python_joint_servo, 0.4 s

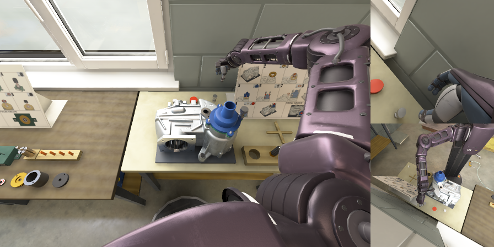R joints 104 54 -135 74 81 -29 44, 601 -383 884, 0 0 -100, 98 -18 0, 37, tips 13 14 104, 20 64 105, 5 64 105, -8 34 55, -18 33 50. Torso joints 639. Base. Head -20 57. Camera 117 -27 1348, 52 -19 -84, -34 -94 0
arm.servo_j([1.819, 0.936, -2.349, 1.295, 1.406, -0.514, 0.765])
arm.gripper.move(0.037)
arm.move_thumb(0.013, 0.014, 0.104)
arm.move_index(0.020, 0.064, 0.105)
arm.move_middle(0.005, 0.064, 0.105)
arm.move_ring(-0.008, 0.034, 0.055)
arm.move_little(-0.018, 0.033, 0.050)
torso.move(0.639)
base.move(0.000, 0.000, 0.000)
head.move(-0.351, 0.987)

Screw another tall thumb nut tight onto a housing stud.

arm.servo_j([1.791, 0.927, -2.349, 1.278, 1.397, -0.492, 0.777])
arm.gripper.move(0.038)
arm.move_ring(-0.008, 0.034, 0.056)
arm.move_little(-0.017, 0.033, 0.049)
